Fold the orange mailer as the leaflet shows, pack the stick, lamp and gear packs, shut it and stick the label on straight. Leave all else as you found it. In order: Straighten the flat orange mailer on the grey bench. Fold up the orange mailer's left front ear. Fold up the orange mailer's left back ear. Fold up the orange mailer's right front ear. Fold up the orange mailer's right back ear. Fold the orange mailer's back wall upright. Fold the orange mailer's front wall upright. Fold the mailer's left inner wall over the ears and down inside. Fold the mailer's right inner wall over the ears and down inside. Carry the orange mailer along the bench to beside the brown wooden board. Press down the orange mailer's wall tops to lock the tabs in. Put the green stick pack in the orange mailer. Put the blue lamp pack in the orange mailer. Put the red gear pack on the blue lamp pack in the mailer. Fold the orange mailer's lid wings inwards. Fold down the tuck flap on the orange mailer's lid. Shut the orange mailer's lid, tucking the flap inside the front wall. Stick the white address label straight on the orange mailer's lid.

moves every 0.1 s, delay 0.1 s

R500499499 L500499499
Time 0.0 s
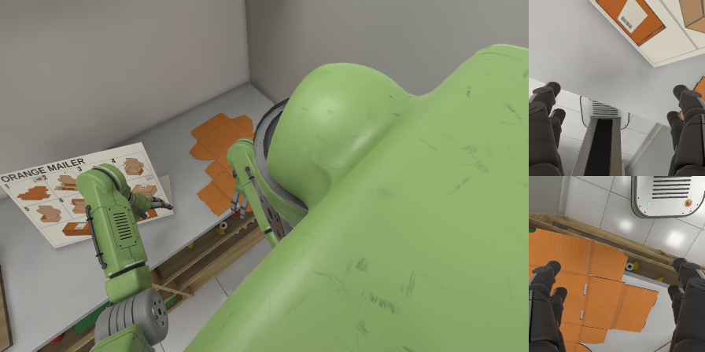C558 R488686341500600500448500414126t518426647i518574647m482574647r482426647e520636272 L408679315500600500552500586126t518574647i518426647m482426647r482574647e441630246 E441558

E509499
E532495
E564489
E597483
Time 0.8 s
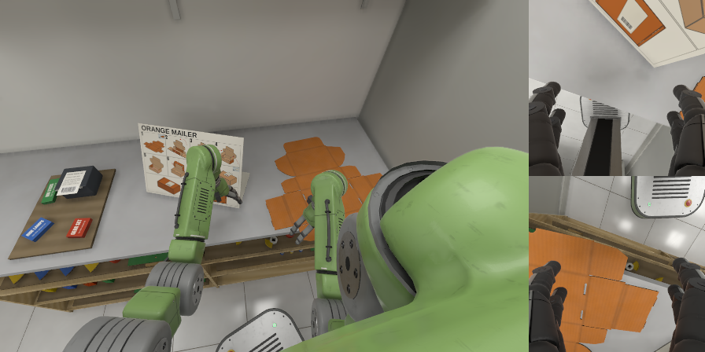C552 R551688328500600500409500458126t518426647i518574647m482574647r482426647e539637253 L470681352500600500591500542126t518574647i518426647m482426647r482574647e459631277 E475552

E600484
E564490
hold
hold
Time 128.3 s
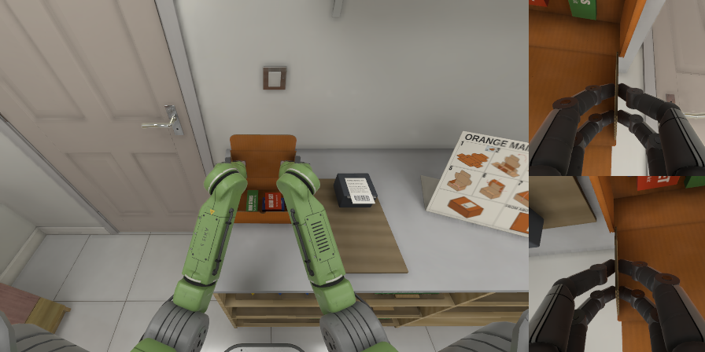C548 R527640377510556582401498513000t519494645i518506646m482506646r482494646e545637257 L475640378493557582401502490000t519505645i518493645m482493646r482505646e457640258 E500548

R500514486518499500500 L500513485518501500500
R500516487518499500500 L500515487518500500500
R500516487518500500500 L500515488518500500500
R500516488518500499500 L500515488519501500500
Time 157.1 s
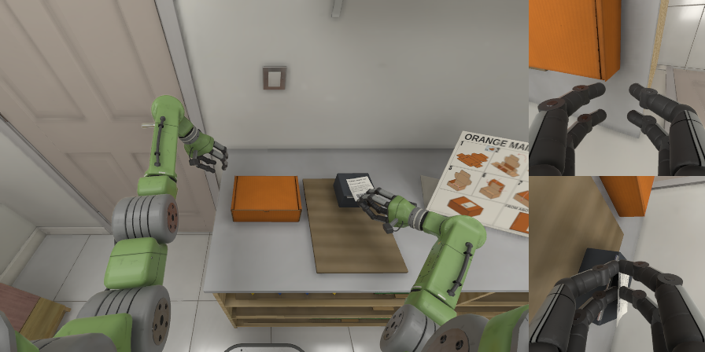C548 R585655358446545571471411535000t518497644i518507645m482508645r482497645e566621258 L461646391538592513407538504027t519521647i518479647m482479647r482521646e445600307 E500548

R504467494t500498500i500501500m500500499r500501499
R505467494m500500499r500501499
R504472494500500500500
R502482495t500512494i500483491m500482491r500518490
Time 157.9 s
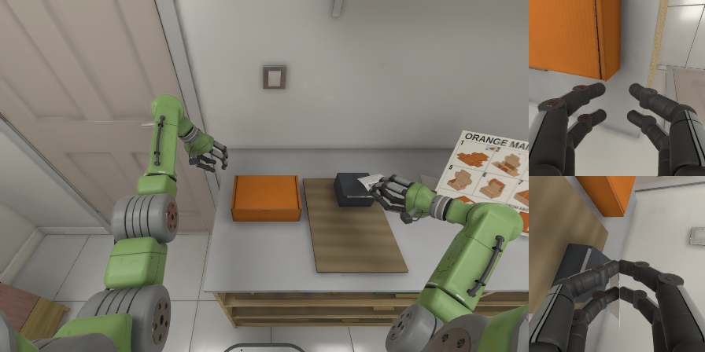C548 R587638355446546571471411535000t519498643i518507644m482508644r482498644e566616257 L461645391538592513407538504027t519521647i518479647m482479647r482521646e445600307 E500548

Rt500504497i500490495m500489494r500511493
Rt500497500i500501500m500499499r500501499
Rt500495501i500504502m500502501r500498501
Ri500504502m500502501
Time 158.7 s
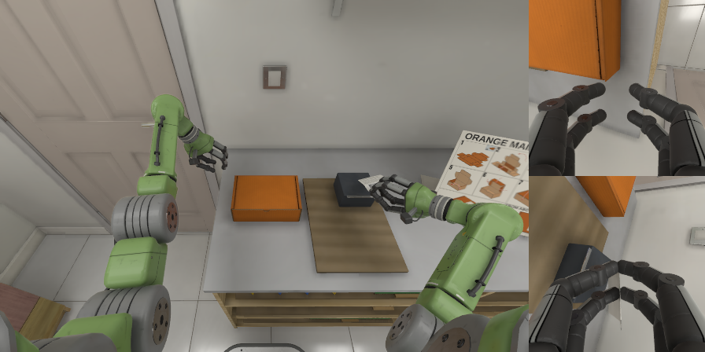C548 R587638355446545571471411535000t518497642i518507643m482508643r482497643e566616257 L461645391538592513407538504027t519521647i518479647m482479647r482521646e445600307 E500548

Rt500517489i500473482m500473482r500526481
Rt500511493i500481489m500482490r500517489
Rt500504497i500490495m500491496r500509495
Rt500497500i500500501m500501500r500499500
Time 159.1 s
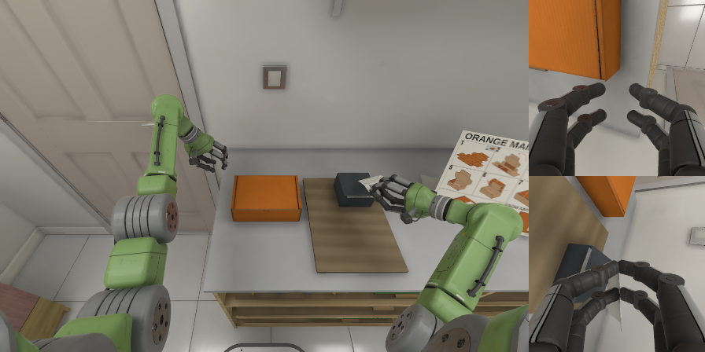C548 R587638355446545571471411535000t518497642i518507643m482508643r482497642e566616257 L461645391538592513407538504027t519521647i518479647m482479647r482521646e445600307 E500548

Rt500495501i500504502m500505502r500495502
Rt500496501i500504502m500505502
Rt500502500i500498499m500499500r500501500
Rt500516492i500478487m500479488r500521487
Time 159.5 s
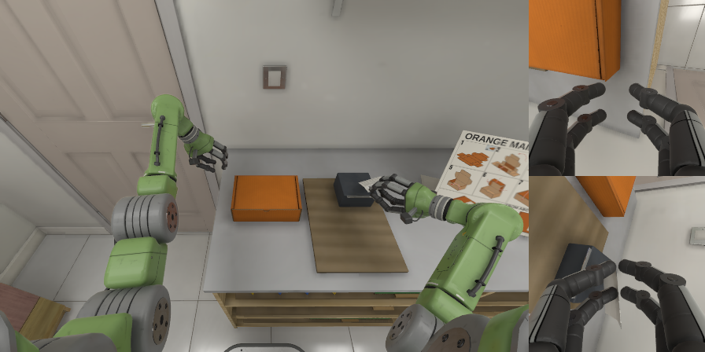C548 R587638355446545571471411535002t518492643i518510645m482512644r482493644e566616257 L461645391538592513407538504027t519521647i518479647m482479647r482521646e445600307 E500548

Rt500528484i500463473m500463474r500536473
Rt500526482i500464472m500464473r500535471
Rt500519488i500471481m500472482r500527481
Rt500512492i500479488m500480489r500519488
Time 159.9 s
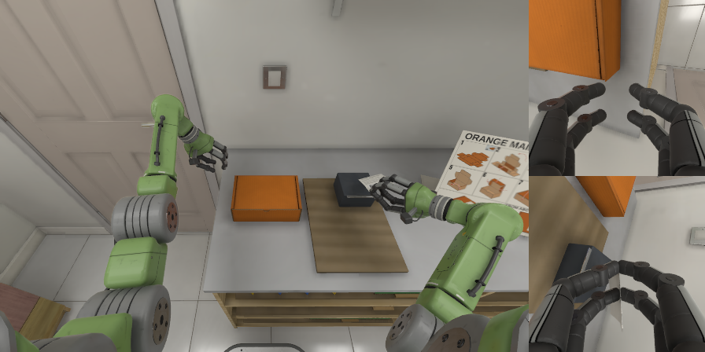C548 R587638355446545571471411535000t518498642i518507643m482508642r482498641e566616257 L461645391538592513407538504027t519521647i518479647m482479647r482521646e445600307 E500548

Rt500505496i500488494m500489495r500510495
Rt500499500i500498500m500499500r500501500
Rt500495502i500505503m500505503r500495503
Ri500505502m500505502
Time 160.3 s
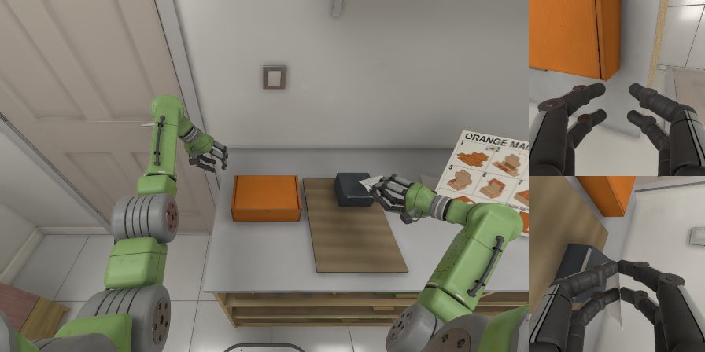C548 R587638355446545571471411535000t518494643i518508645m482510643r482496643e566616257 L461645391538592513407538504027t519521647i518479647m482479647r482521646e445600307 E500548

Rt500500499i500499500m500500499r500499500
Rt500515492i500478487m500479488r500521487
Rt500527483i500463472m500463474r500536472
Rt500525483i500465472m500464474r500535472
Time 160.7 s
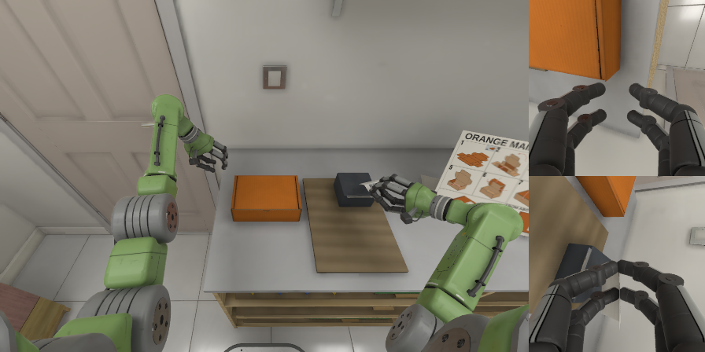C548 R587638355446545571471411535000t518497642i518506643m482508642r482497642e566616257 L461645391538592513407538504027t519521647i518479647m482479647r482521646e445600307 E500548

Rt500518488i500473480m500472482r500527480
Rt500511493i500481488m500481490r500519488
Rt500505497i500489494m500490495r500511494
Rt500498501i500499500m500499501r500501500
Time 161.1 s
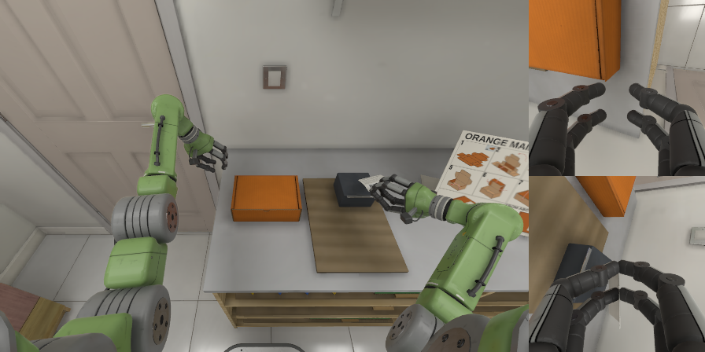C548 R587638355446545571471411535000t518497641i518507643m482508642r482497642e566616257 L461645391538592513407538504027t519521647i518479647m482479647r482521646e445600307 E500548

Rt500494503i500505503m500506503r500495503
Rt500495502
hold
R496499500t500513493i500481489m500482490r500518489
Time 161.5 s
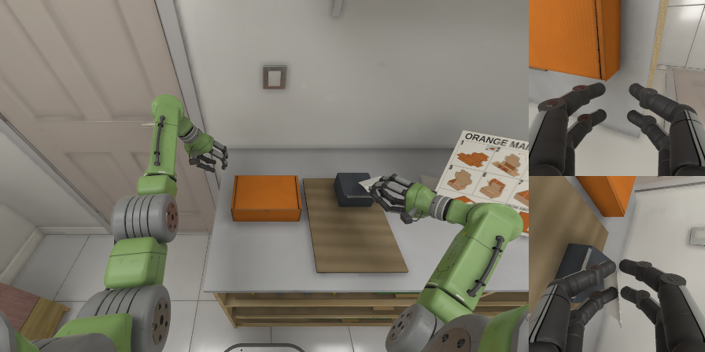C548 R587638355446545571471411535005t518491644i518512646m482513645r482493645e566616257 L461645391538592513407538504027t519521647i518479647m482479647r482521646e445600307 E500548

R487499504500500501500t500526484i500464474m500465476r500535474e495507499 Le500499501
R475499508500501503500t500527481i500463470m500462471r500536469
R464500512500501505500t500521485i500470477m500468478r500531476
R456499515499501505500t500514491i500477485m500476486r500523485
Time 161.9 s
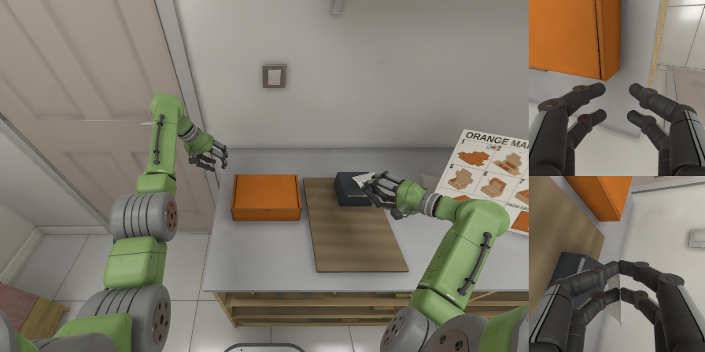C548 R577637359445543571475410536000t518497641i518506643m482508641r482498641e562618256 L461644391538592513407538504027t519521647i518479647m482479647r482521646e445598307 E500548

R452500516499501506500t500508495i500485492m500485493r500514492
R451500516500501506500t500501499i500495498m500494498r500505498
R452500516500501506500t500495502i500504502m500504502r500496502
R452500516499501506500t500495503i500506503m500505503r500495503
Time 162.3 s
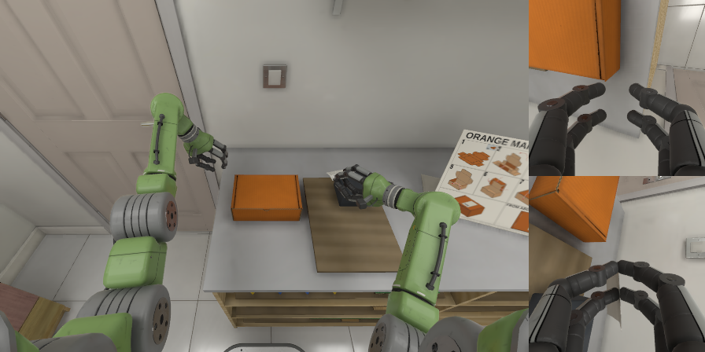C548 R556637367442540571483409537000t518494642i518508644m482509643r482496642e557620254 L461645391538592513407538504027t519521647i518479647m482479647r482521646e445599307 E500548

R452500517499502506500m500505502
R451499517500502506500t500509496i500488494m500488494r500512494
R451500516500501507500t500523487i500469480m500469481r500530480
R452500514500501507500t500529480i500460468m500462470r500537468
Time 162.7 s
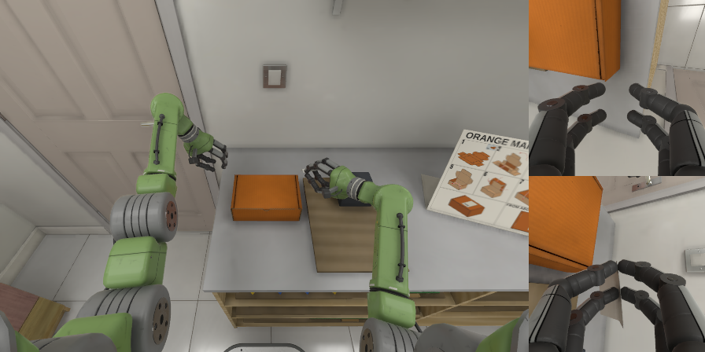C548 R537637374441536572492408539000t518495642i518507643m482509643r482497643e554621254 L461645391538592513407538504027t519521647i518479647m482479647r482521646e445599307 E500548

R454499510499501506500t500522485i500468477m500468477r500531475
R457499501499501505500t500515491i500476485m500476486r500523484 L504499499499500501500
R461496486t500509495i500484492m500485493r500515492 L512499499499500502500
R466496473t500502498i500493497m500494498r500506497 L524499499498500504500
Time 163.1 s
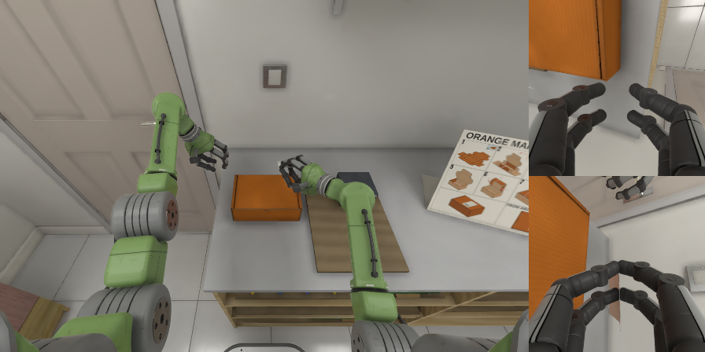C548 R516637375439532573500408540000t518497642i518507643m482508642r482497642e551622252 L463645391536592512407536503027t519521647i518479647m482479647r482521646e447598307 E500548

R471500465t500495501i500503502m500504502r500496502 L536498499497500506500
R479507467t500495502i500505503m500505503r500495503 L544498499496500507500
R489518477m500505502r500496502 L548501499496500508500
R497525487t500509496i500488494m500488494r500512494 L549505499497500510500
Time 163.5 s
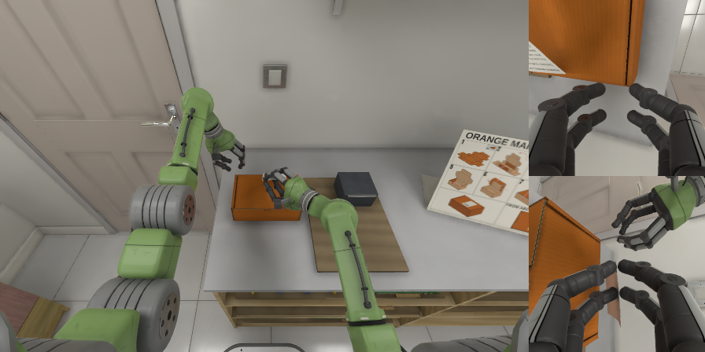C548 R506640364439532573500408540003t518492644i518511646m482512645r482493644e550623241 L481645392527596506404527502027t519521647i518479647m482479647r482521646e457594312 E500548

R500524494498500501500t500523487i500469479m500469480r500530479 L549508498498499511500
R500519498495500501500t500528480i500461468m500462470r500537468 L547510495500499512500
R500514497493500500500t500522485i500468476m500468477r500531475 L543511494501500513500
R500510495493500499500t500515491i500476485m500476486r500523485 L537510493501500511500
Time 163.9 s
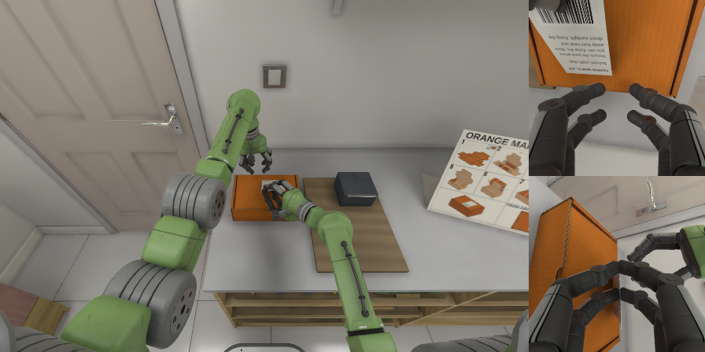C548 R506649362439535571501410544000t518498641i518507643m482508641r482498641e550624239 L498649390511599505401511500027t519521647i518479647m482479647r482521646e469592312 E500548

Rt500508495i500485491m500485493r500515492 L527507495501500508500
Rt500501499i500494497m500494498r500506498 L517505496500500505500
Rt500495502i500504502m500504502r500496502
R499500500t500494502i500505502m500505502r500495502
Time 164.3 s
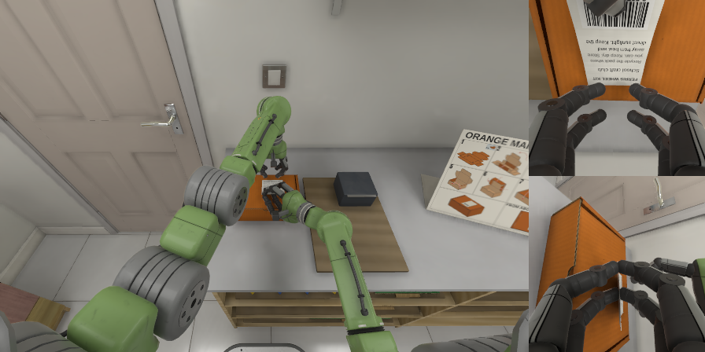C548 R506651361439539570500413549000t518495642i518508644m482509643r482496643e550624240 L509652389499600505400499500027t519521647i518479647m482479647r482521646e480589314 E500548

Ri500504502 L498499499
Rt500509496i500488494m500488495r500512494
Rt500523487i500469480m500470481r500530480
Rt500529481i500461469m500462470r500537469
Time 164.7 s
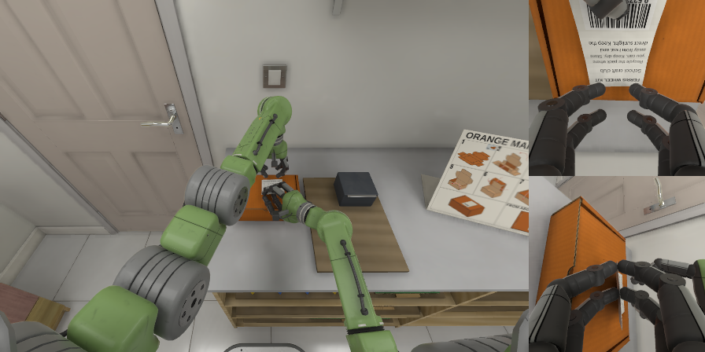C548 R506651361439539570500413549000t518496642i518506643m482509643r482497642e550624240 L509652389500600505400500500027t519521647i518479647m482479647r482521646e480589314 E500548

R499499498t500522486i500468477m500468477r500531476
Rt500515491i500476485m500476486r500523485
R498499499t500509495i500484492m500485493r500514492
Rt500502499i500493498m500494498r500505498
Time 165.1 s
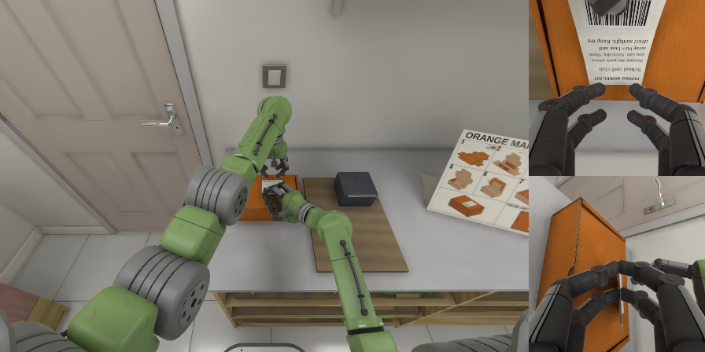C548 R506651361439539570500413549000t518497642i518507643m482508642r482498641e550624240 L508652389500600505400500500027t519521647i518479647m482479647r482521646e480589314 E500548

Rt500495502i500503502m500504502r500496503
R500499499t500495502i500505503m500505503r500495503
Ri500504502m500504502
Rt500502499i500497499m500497499r500503499
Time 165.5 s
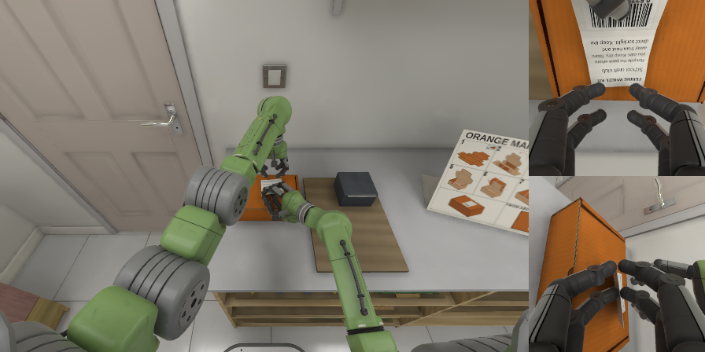C548 R506651361439539570500413549003t518492644i518511646m482512645r482493644e550624240 L509652389500600505400500500027t519521647i518479647m482479647r482521646e480589314 E500548

Rt500517491i500476486m500476487r500523486
Rt500528483i500462472m500462474r500537472
Rt500526482i500464471m500463472r500536470
Rt500519488i500471480m500471481r500528480
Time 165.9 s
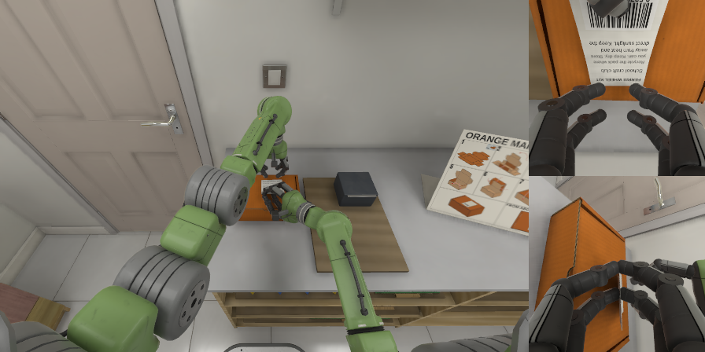C548 R506651361439539570500413549000t518498642i518507643m482508643r482498642e550624240 L509652389500600505400500500027t519521647i518479647m482479647r482521646e480589314 E500548

Rt501512492i500479487m500479488r500520487
Rt501505497i500488494m500488495r500511494
Rt500498500i500498499m500498499r500502499
Rt500495502i500505502m500504502r500496502
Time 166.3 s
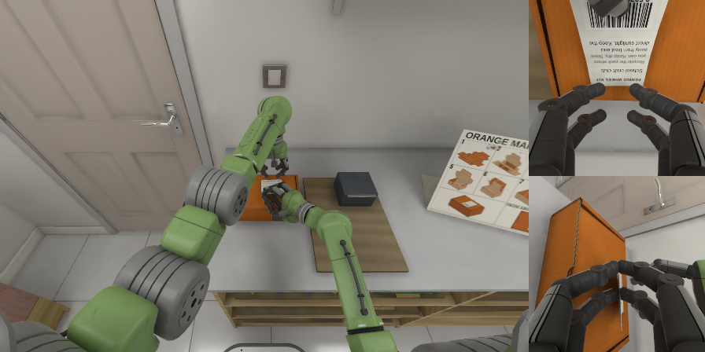C548 R506651361439539570500413549000t518495642i518507644m482508643r482497643e550624240 L509652389500600505400500500027t519521647i518479647m482479647r482521646e480589314 E500548

Rm500504502r500496502
hold
Rt500512494i500483491m500484491r500516491
Rt500525485i500466477m500467477r500533476
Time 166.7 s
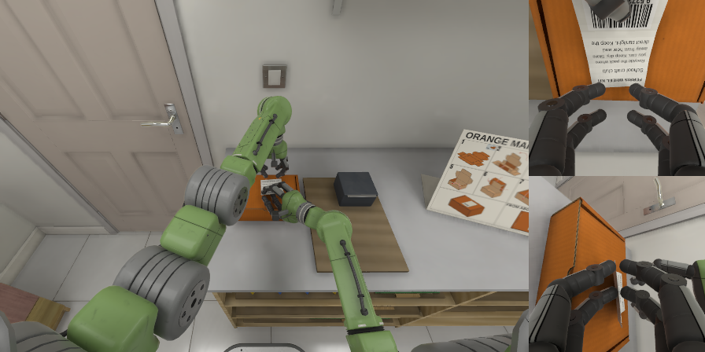C548 R506651361439539570500413549000t518495643i518508644m482509643r482496643e550624240 L509652389500600505400500500027t519521647i518479647m482479647r482521646e480589314 E500548

Rt500527481i500463470m500463471r500537469
Rt500519487i500471480m500470480r500529479
Rt500512492i500479488m500479488r500520487
Rt500505496i500488494m500488494r500511494
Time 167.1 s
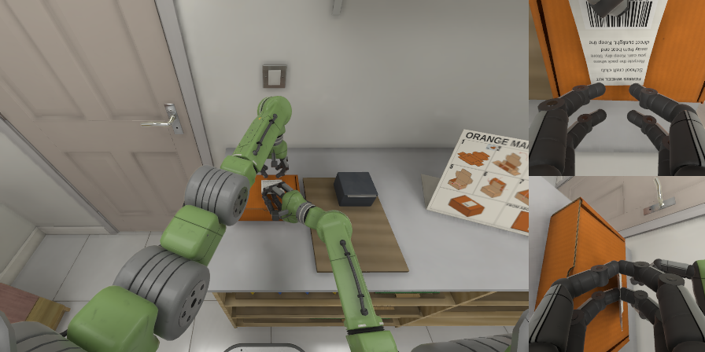C548 R506651361439539570500413549000t518497642i518507643m482508642r482498642e550624240 L509652389500600505400500500027t519521647i518479647m482479647r482521646e480589314 E500548

Rt500499500i500498500m500497500r500502500
Rt500495502i500506503m500505503r500495503
Rm500504502
Rt500498500i500502500m500501500r500498500
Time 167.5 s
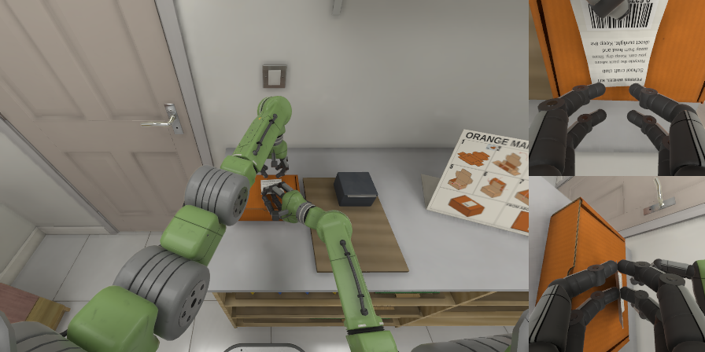C548 R506651361439539570500413549001t518493643i518510645m482511644r482495644e550624240 L509652389500600505400500500027t519521647i518479647m482479647r482521646e480589314 E500548

Rt500514493i500480489m500480489r500519488
Rt500526484i500464474m500464475r500535473
Rt500526482i500464471m500463471r500536470
Rt500519488i500472481m500471481r500529480
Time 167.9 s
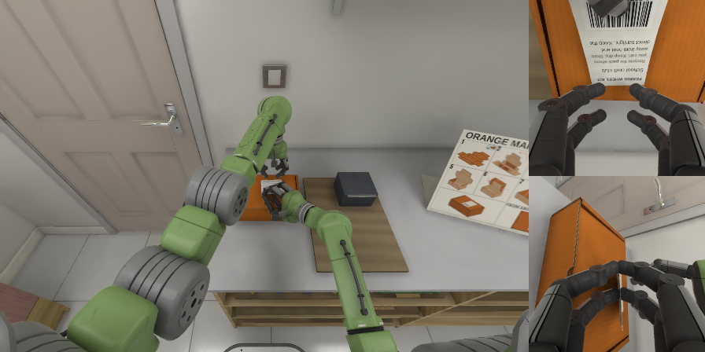C548 R506651361439539570500413549000t518497641i518506643m482508642r482497642e550624240 L509652389500600505400500500027t519521647i518479647m482479647r482521646e480589314 E500548

Rt500512492i500480488m500479488r500520487
Rt500505496i500489494m500488494r500511494
Rt500499500i500498500m500498499r500502499
Rt500494503i500506503m500505503r500495503
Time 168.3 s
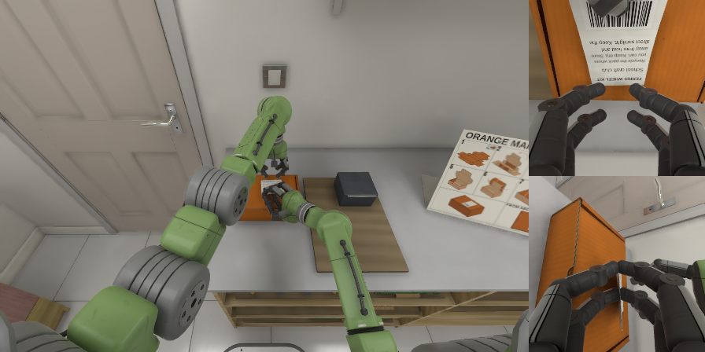C548 R506651361439539570500413549000t518496641i518507643m482508642r482497642e550624240 L509652389500600505400500500027t519521647i518479647m482479647r482521646e480589314 E500548

hold
Rt500498501i500502501m500502501r500498501
Rt500515493i500480489m500480489r500519489
Rt500527483i500463474m500464475r500535474
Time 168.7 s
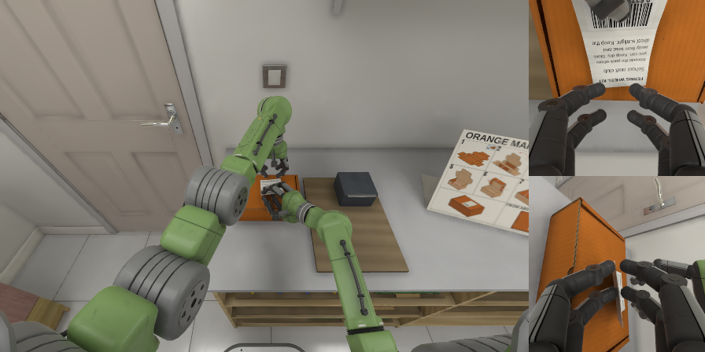C548 R506651361439539570500413549000t518495642i518507643m482509643r482496643e550624240 L509652389500600505400500500027t519521647i518479647m482479647r482521646e480589314 E500548

Rt500526481i500464471m500463471r500536470
Rt500519487i500472480m500471480r500528479
Rt500512492i500480488m500479488r500520487
Rt500505496i500489494m500488494r500511494
